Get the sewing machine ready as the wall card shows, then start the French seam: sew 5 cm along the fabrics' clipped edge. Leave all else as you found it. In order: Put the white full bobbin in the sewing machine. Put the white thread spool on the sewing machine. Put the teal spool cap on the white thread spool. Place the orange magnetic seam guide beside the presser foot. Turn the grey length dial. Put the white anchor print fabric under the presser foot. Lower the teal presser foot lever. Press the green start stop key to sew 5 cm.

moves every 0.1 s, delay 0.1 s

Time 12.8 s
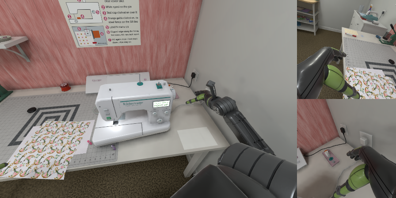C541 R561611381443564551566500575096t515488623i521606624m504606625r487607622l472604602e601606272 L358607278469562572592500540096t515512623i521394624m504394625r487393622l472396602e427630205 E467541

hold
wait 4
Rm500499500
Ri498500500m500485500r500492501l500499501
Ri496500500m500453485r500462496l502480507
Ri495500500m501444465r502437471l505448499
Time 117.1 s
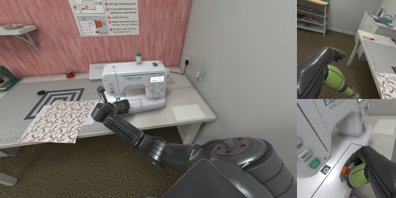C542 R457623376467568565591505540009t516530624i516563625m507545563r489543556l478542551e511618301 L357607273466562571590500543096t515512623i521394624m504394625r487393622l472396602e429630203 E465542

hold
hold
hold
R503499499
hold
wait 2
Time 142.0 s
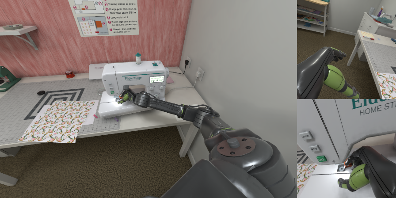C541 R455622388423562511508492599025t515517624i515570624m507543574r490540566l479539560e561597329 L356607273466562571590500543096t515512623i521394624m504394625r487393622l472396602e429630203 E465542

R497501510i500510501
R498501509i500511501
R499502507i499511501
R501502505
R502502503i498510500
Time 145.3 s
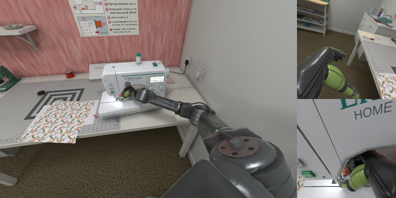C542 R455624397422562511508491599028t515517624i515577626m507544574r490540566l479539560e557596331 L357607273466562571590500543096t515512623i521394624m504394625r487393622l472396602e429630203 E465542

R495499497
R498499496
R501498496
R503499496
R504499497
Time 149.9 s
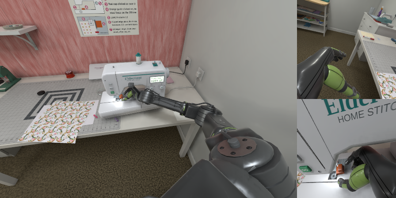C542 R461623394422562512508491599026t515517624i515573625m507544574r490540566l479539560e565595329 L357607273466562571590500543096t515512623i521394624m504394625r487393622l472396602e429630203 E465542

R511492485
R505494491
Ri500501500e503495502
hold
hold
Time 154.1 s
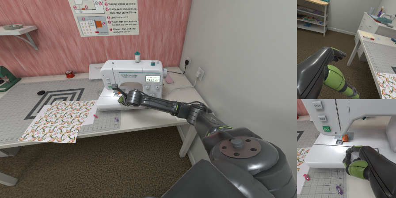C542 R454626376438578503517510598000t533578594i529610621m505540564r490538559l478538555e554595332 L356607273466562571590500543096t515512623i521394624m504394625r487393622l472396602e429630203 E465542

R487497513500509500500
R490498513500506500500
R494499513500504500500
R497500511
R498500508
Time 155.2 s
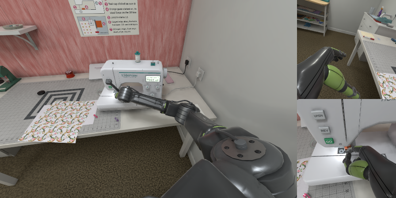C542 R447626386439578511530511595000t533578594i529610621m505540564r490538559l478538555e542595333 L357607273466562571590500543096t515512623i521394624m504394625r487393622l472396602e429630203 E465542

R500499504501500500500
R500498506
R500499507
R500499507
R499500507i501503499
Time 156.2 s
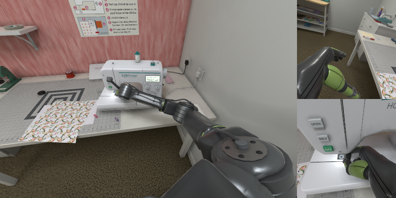C541 R447625393439578512530509595000t533578594i527601624m505540564r490538559l478538555e539594334 L356607274466562571590500543096t515512623i521394624m504394625r487393622l472396602e429630204 E465542

R500502507i503510497
R501501505i502511496
Ri502514495
Ri502516495
Ri503518494
R502500501i503519493
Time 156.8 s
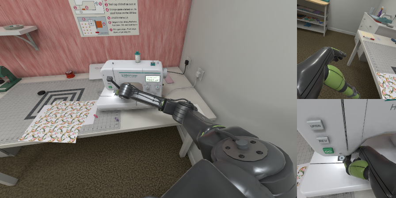C541 R447625394439578512530509595000t533578594i528602624m505540564r490538559l478538555e539594335 L356607274466562571590500543096t515512623i521394624m504394625r487393622l472396602e429630204 E465542

R503499498500499500500i502515493
R511497494503496502500i502515493
R520495490506492504500i502513494e536500498
R524494487507489505500i501509495
R524494486508489506500i499498501
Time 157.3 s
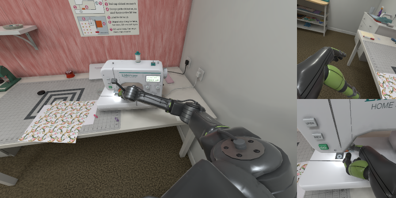C542 R452624390435575511522505598000t533578594i531622616m505540564r490538559l478538555e547594333 L357608273466562571590500543096t515512623i521394624m504394625r487393622l472396602e429630203 E465542

R519496489507491505500i498492504
R512497493504493503500i498489505
R506498496i499491504
hold
hold
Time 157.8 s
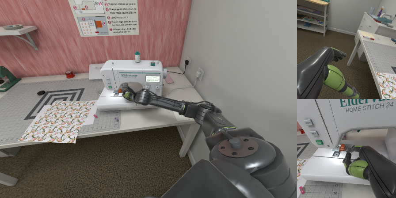C542 R459623386429570508509498600000t533578594i529611621m505540564r490538559l478538555e562594331 L356607273466562571590500543096t515512623i521394624m504394625r487393622l472396602e429630203 E465542

hold
R498498504500499501500
R495498509500499502500
R492499515500498502500
R490500519500498503500
R489499519500498503500
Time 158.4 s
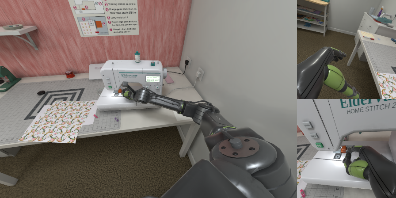C542 R457623390428569506507498600000t533578594i529610621m505540564r490538559l478538555e560594331 L356607273466562571590500543096t515512623i521394624m504394625r487393622l472396602e429630203 E465542

R489499516499498503500
R490499512499498502500
R491500507500498501500
R492499504500499501500e491496504
R493500502
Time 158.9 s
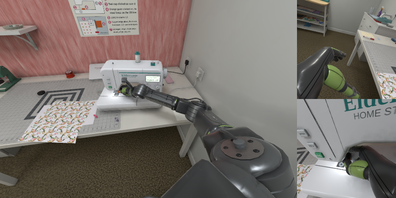C542 R451624398424565502503500600000t533578594i529610621m505540564r490538559l478538555e553592334 L357607273466562571590500543096t515512623i521394624m504394625r487393622l472396602e429630203 E465542

R496500502500500500500
R497501500
hold
R500498499
hold
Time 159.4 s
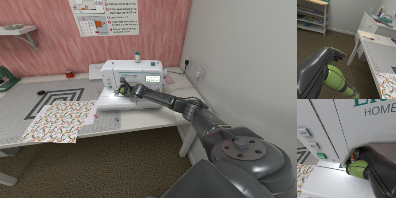C542 R448624399424565502502500600000t533578594i529610621m505540564r490538559l478538555e550592334 L357607273466562571590500543096t515512623i521394624m504394625r487393622l472396602e429630203 E465542

hold
R500499499500500499500
R500500499500500498500
R500501499501500497500
R500501499501501497500
R501501498
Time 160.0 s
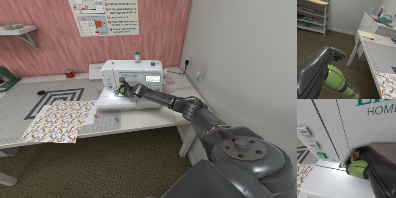C542 R448625399426567502503500600000t533578594i529610621m505540564r490538559l478538555e549591335 L357607273466562571590500543096t515512623i521394624m504394625r487393622l472396602e429630203 E465542

R502499498500500499500
R504499498
R504499498
R504500498
R504499498i498499500
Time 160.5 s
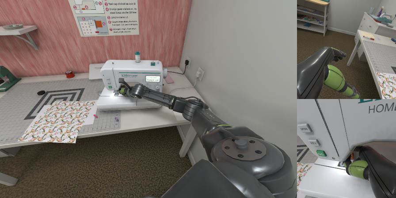C542 R449625398428569503503499600000t533578594i530610621m505540564r490538559l478538555e550591335 L357607273466562571590500543096t515512623i521394624m504394625r487393622l472396602e429630203 E465542

R503499498
R502500498
Ri497499501
R501500499i497498501
hold
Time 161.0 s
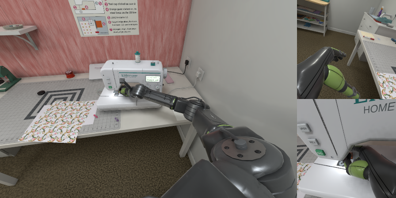C542 R450625398427569503503499600000t533578594i530611621m505540564r490538559l478538555e551591334 L357607273466562571590500543096t515512623i521394624m504394625r487393622l472396602e429630203 E465542

Ri497498501
hold
R501499499499500501500
R502497498499500502500i496498501
R505495496500501503500
R508494492i498498501
R510495486501502500500
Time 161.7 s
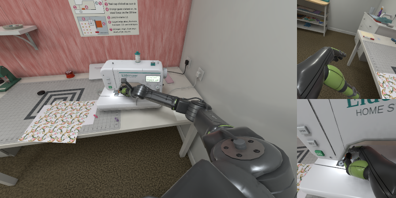C542 R452624397425567503504499600000t533578594i526609622m505540564r490538559l478538555e553592334 L357607273466562571590500543096t515512623i521394624m504394625r487393622l472396602e429630203 E465542

R511496481501504499500i502500500
R511496476502505498500i502501499
R511496475502505498500
R509497480502504498500i501501499e510502496
R505497487501503499500
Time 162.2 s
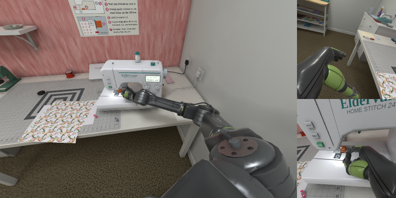C542 R458622386428568511512496599000t533578594i528609621m505540564r490538559l478538555e561595330 L357607273466562571590500543096t515512623i521394624m504394625r487393622l472396602e429630203 E465542

R502498493
hold
hold
Rt496498501i495497502
Rt496490511
Rt496490511i495497502
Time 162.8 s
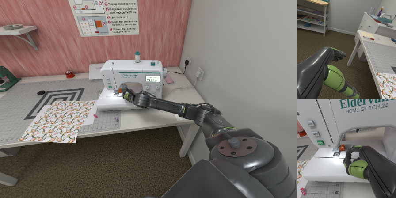C542 R459622384429569513513495599000t531578595i526609622m505540564r490538559l478538555e562595330 L356607273466562571590500543096t515512623i521394624m504394625r487393622l472396602e429630203 E465542

Rt496490510i496497502
Rt496494505i497497502
Ri498496501
Rt498498502i500497501
Ri500499500
Ri500497501
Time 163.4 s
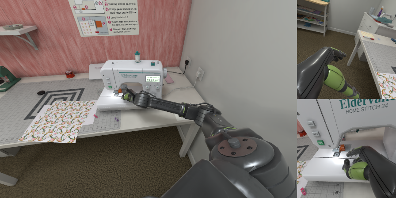C542 R459622384429569513513495599000t525565608i521603625m505540564r490538559l478538555e562595330 L356607273466562571590500543096t515512623i521394624m504394625r487393622l472396602e429630203 E465542

Rt499500500i500498501
Ri500498501
Ri500501500
Rt499496503i500502499
Rt499492506
hold
Ri500504499
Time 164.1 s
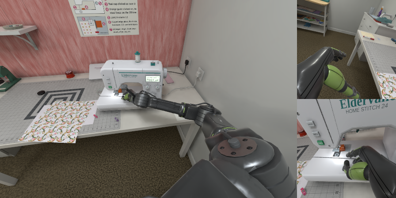C542 R459622384429569513513495599000t524562610i521600626m505540564r490538559l478538555e562595330 L356607273466562571590500543096t515512623i521394624m504394625r487393622l472396602e429630203 E465542

Rt499497502i500504499
hold
hold
hold
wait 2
R500500506502499498500
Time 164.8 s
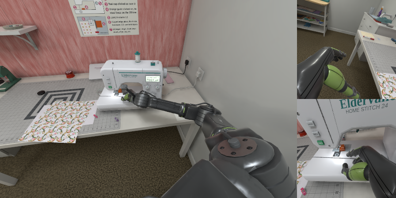C542 R459622384429569513513495599000t523556615i521603625m505540564r490538559l478538555e562595330 L357607273466562571590500543096t515512623i521394624m504394625r487393622l472396602e429630203 E465542

R500501513505499497500
R500502520507498497500
R500503526508497496500
R499503529509497495500
R498503528509498495500
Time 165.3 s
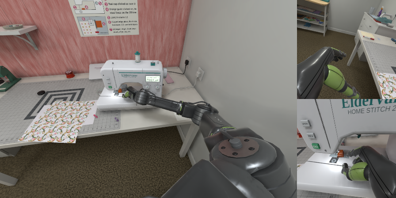C542 R458624395432572518509484598000t523556615i521603625m505540564r490538559l478538555e560595331 L356607273466562571590500543096t515512623i521394624m504394625r487393622l472396602e429630203 E465542

R496502524507499495500
R494502519504499496500
R494501514502499497500
R495501509501500498500e489495504
R497499504
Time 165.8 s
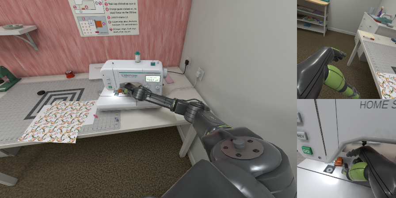C542 R456626406438575522504475597000t523556615i521603625m505540564r490538559l478538555e552593333 L357607273466562571590500543096t515512623i521394624m504394625r487393622l472396602e429630203 E465542

hold
hold
R501499499
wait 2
R498499499
R496499498500500499500
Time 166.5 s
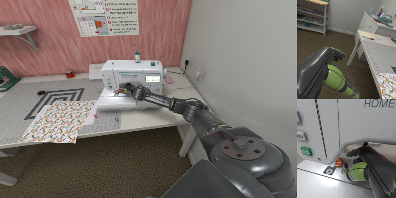C542 R455627407438575523504474597000t523556615i521603625m505540564r490538559l478538555e550593334 L357608273466562571590500543096t515512623i521394624m504394625r487393622l472396602e429630203 E465542

R493500498
R492500498501500498500
R492500498
R493500498
R496500498
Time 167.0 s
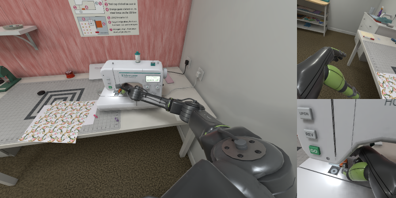C542 R451627407440576523504474596000t523556615i521603625m505540564r490538559l478538555e547593334 L357608273466562571590500543096t515512623i521394624m504394625r487393622l472396602e429630203 E465542

R498499498
hold
R499499499
hold
hold
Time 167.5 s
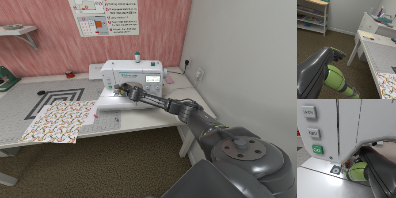C542 R450628406440576523504474596000t523556615i521603625m505540564r490538559l478538555e545594334 L357608273466562571590500543096t515512623i521394624m504394625r487393622l472396602e429630203 E465542

Rt502511494i501504498
R501498499t503515491i501498501
Ri501487503
Rt502511492i501487503
Rt503512492i501487503
Rt504513490i501487502
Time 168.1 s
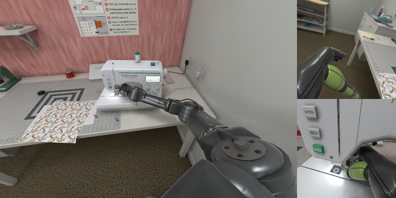C542 R450628406440576523504474596000t525564611i523599626m505540564r490538559l478538555e545594334 L357608273466562571590500543096t515512623i521394624m504394625r487393622l472396602e429630203 E465542

Rt504515489
Rt504515489
Rt504516488
Rt504515489
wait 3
R499498500
R500498499
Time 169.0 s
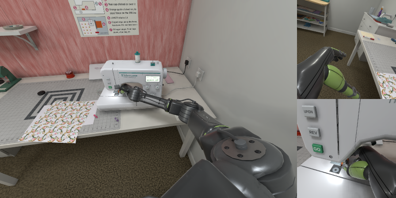C542 R451628406440576523504474596000t526566612i525599626m505540564r490538559l478538555e545594334 L356608273466562571590500543096t515512623i521394624m504394625r487393622l472396602e429630203 E465542

R500498498500501500500
R500498497500502500500
R500498496500503500500
R500498496500504500500
R501498495500504500500t503496500
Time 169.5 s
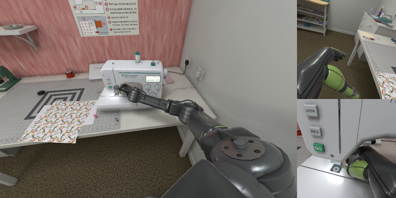C542 R451628405441577525507474596000t528569611i526601626m505540564r490538559l478538555e546595333 L357608273466562571590500543096t515512623i521394624m504394625r487393622l472396602e429630202 E465542

R501498495500504500500t502490504
R501498495500504500500t502490504
R500500495500503500500t501490503
R500501495500502500500t498502498
Rt496508495
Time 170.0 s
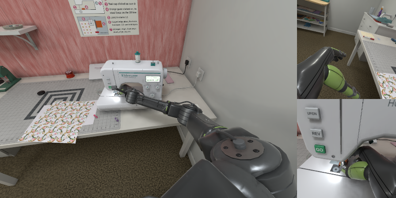C542 R451627404442576529513474596000t531558614i525595627m505540564r490538559l478538555e544596332 L357608273466562571590500543096t515512623i521394624m504394625r487393622l472396602e429630202 E465542

Rt496512494
Rt497509494i499491501
Rt499511493
Rt494496504i500497501
Rt489477512i498495501
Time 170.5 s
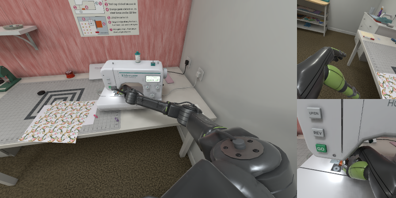C542 R451627403443576529514474595000t528564612i524596627m505540564r490538559l478538555e544597332 L357608273466562571590500543096t515512623i521394624m504394625r487393622l472396602e429630203 E465542

Rt489473513
R500500499t492472510i497495501
Rt496484505i496495501
Rt497485504i497495501
Rt498488502i499496501
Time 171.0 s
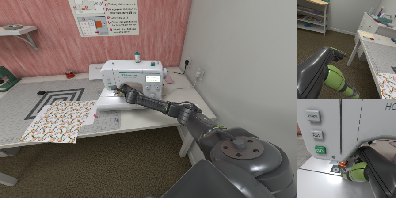C542 R451626404442576530514473595009t520544623i521594627m505540564r490538559l478538555e544596332 L357608273466562571590500543096t515512623i521394624m504394625r487393622l472396602e429630203 E465542

Rt497487503i502499500
Rt494489503i505502500
Rt492491503i507506499
Ri507509497
Ri503511497
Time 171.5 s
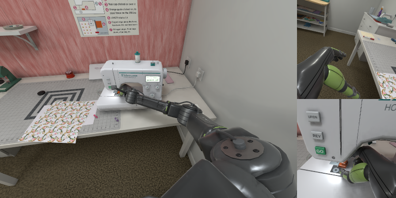C542 R451626404442576530514473595012t520542624i527597627m505540564r490538559l478538555e544596332 L356608273466562571590500543096t515512623i521394624m504394625r487393622l472396602e429630203 E465542

R500505498i497502500
Ri495495502
R500503498i496495502
R501501499
R502499499i499502499
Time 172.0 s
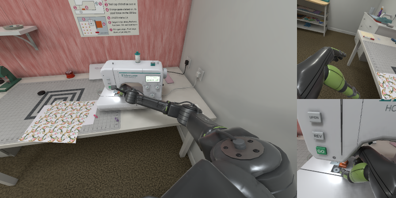C542 R451626404442576530514473595013t519542624i524599627m505540564r490538559l478538555e544596332 L356608273466562571590500543096t515512623i521394624m504394625r487393622l472396602e429630203 E465542

R504497499
R505497498i500503499
R505498498t496493501
Rt496493501
R502500500t496493501
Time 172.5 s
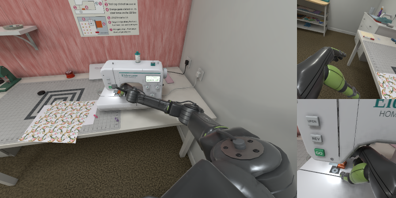C542 R452624403443576529514474595019t516534626i523597627m505540564r490538559l478538555e546596333 L357608273466562571590500543096t515512623i521394624m504394625r487393622l472396602e429630203 E465542

Rt497494501i500504499
Rt497493501
Rt501504499
Rt504518495
hold
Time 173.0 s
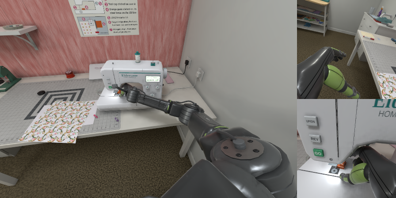C542 R453625403443577529514474596023t515533626i523601626m505540564r490538559l478538555e546596333 L357608273466562571590500543096t515512623i521394624m504394625r487393622l472396602e429630203 E465542

hold
R501497502501501500500
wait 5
R501496502
R502495502
R503493501
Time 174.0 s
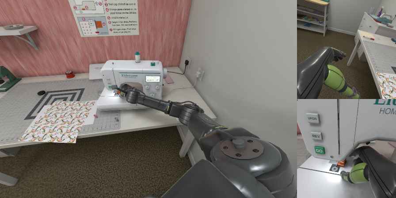C542 R452625402443577529514474596018t516538625i523601626m505540564r490538559l478538555e546596333 L356608273466562571590500543096t515512623i521394624m504394625r487393622l472396602e429630203 E465542

R504492500
R504494499
R502496498i499501500
Ri498502499
hold
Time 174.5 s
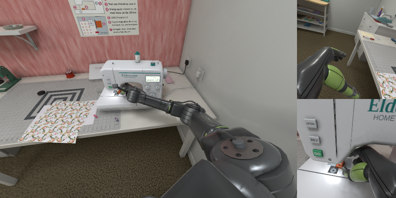C542 R454623402443577530514474595006t519549621i523601626m505540564r490538559l478538555e548595332 L357608273466562571590500543096t515512623i521394624m504394625r487393622l472396602e429630203 E465542

hold
Rt503511493
hold
Rt502510494
Rt501505496i500504499
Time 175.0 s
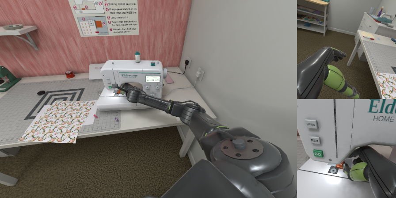C542 R454623402443577530514473595000t521559616i521599626m505540564r490538559l478538555e548595333 L357608273466562571590500543096t515512623i521394624m504394625r487393622l472396602e429630203 E465542

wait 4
Rt500501499
Rt500502498
Rt500501499
Rt500501499
Ri500508497
hold
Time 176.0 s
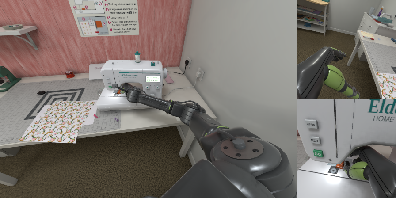C542 R454623402443577530514473595000t522564611i521603625m505540564r490538559l478538554e548595333 L357608273466562571590500543096t515512623i521394624m504394625r487393622l472396602e429630203 E465542

Rt501501499i500507497
hold
hold
Rt500500499
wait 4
R500501499501502499500t499499500i500502499e497499501
